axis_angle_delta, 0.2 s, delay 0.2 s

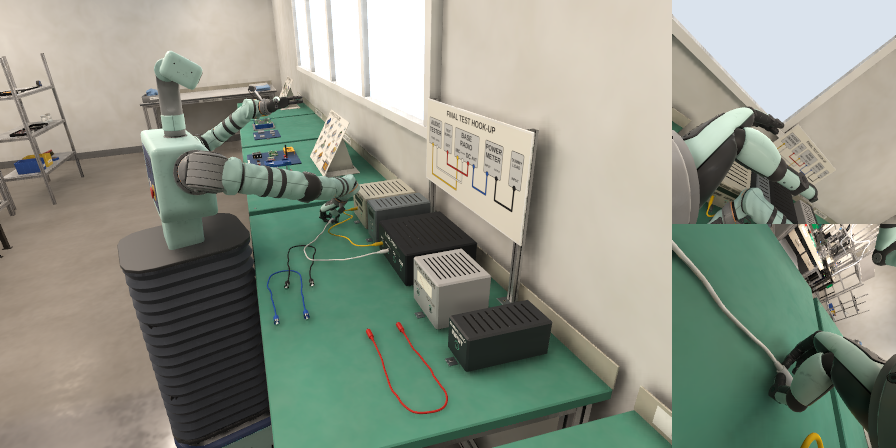R 524 35 848, 19 15 -97, -60 80 0, 1, tips 15 29 89, 16 48 90, 5 36 58. L 466 195 1312, -2 -98 18, -100 2 3, 81, tips 13 10 103, 18 -89 104, 3 -89 105. Base. Camera -135 -1375 1553, 40 82 -42, 88 -46 -7

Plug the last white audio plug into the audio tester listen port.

right position: 0.2 0.0 1.1; rotation: -0.33 -0.74 -0.59 0.5; gripper: 0.0; thumb: 0.1 0.9 -0.3; index: 0.1 -0.8 -0.3; middle: 0.0 0.0 -0.3
left position: 0.1 0.0 -0.1; rotation: 0.59 -0.80 -0.02 0.1
base: 0.0 0.0 0.0
